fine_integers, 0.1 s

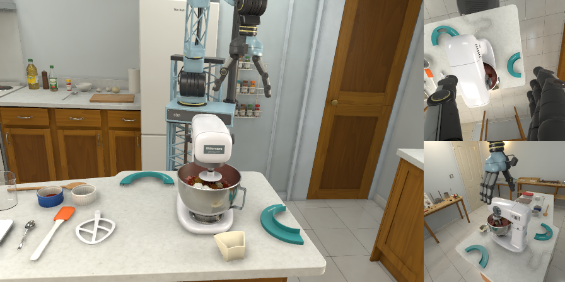R 581 265 475, 0 0 -100, 0 100 0, 152, tips 0 -92 176, 30 90 178, 0 90 178, -30 90 178. Camera 1677 272 675, -93 -9 -35, -12 99 6
58104,26489,47453,4,31415,-7,15230,0,-9233,17605,3034,9012,17824,0,9012,17824,-3034,9012,17824

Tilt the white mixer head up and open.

58104,26489,47453,4,31415,-7,15230,0,-9233,17605,3034,9012,17824,0,9012,17824,-3034,9012,17824
